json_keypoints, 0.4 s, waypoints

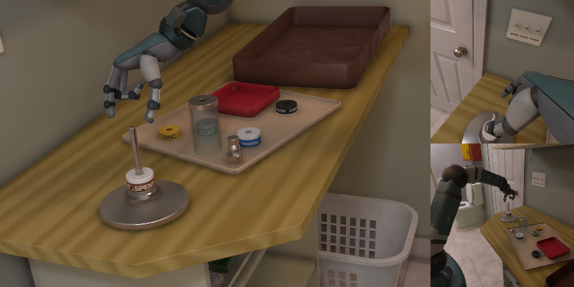R 721 217 177, 14 46 -88, 96 -29 0, 39, tips 15 10 124, 15 84 125, 6 44 74. Base. Camera 374 1159 565, 20 -89 -42, -98 -17 -10
{"arm": {"points": [704.6, 162.2, 282.8, 693.0, 225.7, 177.4, 749.5, 208.4, 177.3], "thumb": [14.8, 9.9, 124.4], "index": [14.7, 84.3, 125.5], "middle": [6.3, 43.8, 74.0]}, "base": [0.0, 0.0, 0.000]}

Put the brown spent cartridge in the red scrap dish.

{"arm": {"points": [704.7, 162.4, 163.2, 693.1, 226.1, 57.9, 749.5, 208.9, 57.8], "thumb": [14.8, 10.1, 124.4], "index": [14.7, 84.2, 125.5], "middle": [6.3, 43.9, 73.5]}}
